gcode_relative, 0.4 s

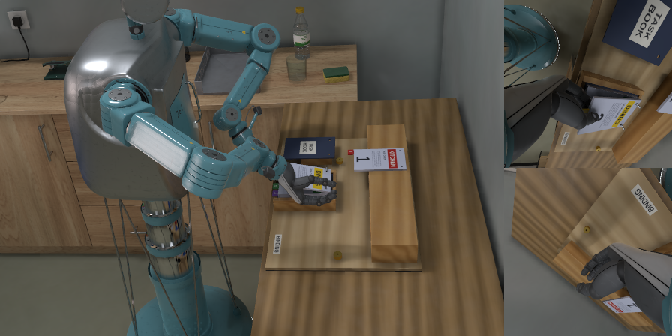R 528 -199 1028, 100 0 0, 0 0 -100, 17, tips 15 31 124, 21 63 125, 4 63 125. L 382 18 935, 87 -45 -22, 19 -10 98, 6, tips 16 -35 124, 22 -56 124, 5 -56 125. Base. Camera 599 -1634 2138, -15 80 -58, 99 11 -10

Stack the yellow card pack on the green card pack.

T1 G91 G1 X0.0 Y0.0 Z0.0 A0.0 B0.0 C0.0 S16.8
T2 G91 G1 X-11.3 Y-0.5 Z-8.0 A4.1 B7.4 C0.3 S17.2
T2 M100 (thumb) -0.1 3.1 -0.2
T2 M100 (index) -1.4 -9.5 0.9
T2 M100 (middle) -1.0 -4.3 0.3
